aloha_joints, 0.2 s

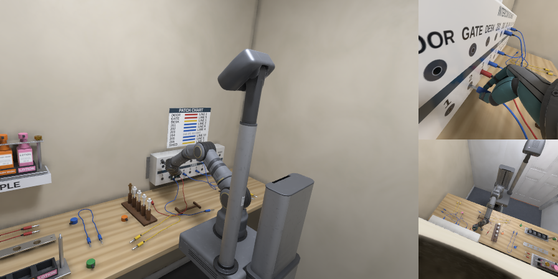R joints 5 53 3 75 110 -40 -32, 662 -131 106, 52 0 -85, 2 -100 1, 2, tips 12 29 104, 13 50 105, 6 38 53. Torso joints 577. Base. Camera -471 729 777, 68 -69 -26, -68 -72 11
[0.090, 0.933, 0.055, 1.315, 1.925, -0.697, -0.559, 0.03, 0.012, 0.029, 0.104, 0.013, 0.050, 0.105, 0.006, 0.038, 0.053, 0.577, 0.000, 0.000, 0.000]

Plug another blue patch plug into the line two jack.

[0.093, 0.953, 0.062, 1.278, 1.934, -0.704, -0.579, 0.00, 0.016, 0.042, 0.100, 0.015, 0.037, 0.101, 0.006, 0.038, 0.053, 0.577, 0.000, 0.000, 0.000]
